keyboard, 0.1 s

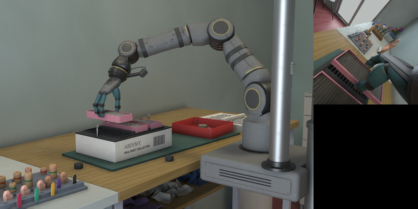R -155 240 1372, 1 100 0, -67 1 -74, 51, tips 13 8 104, 17 71 105, 3 72 105. Base. Camera 385, 0 15 99, 100 1 0

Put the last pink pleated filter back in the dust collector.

> f2 x14
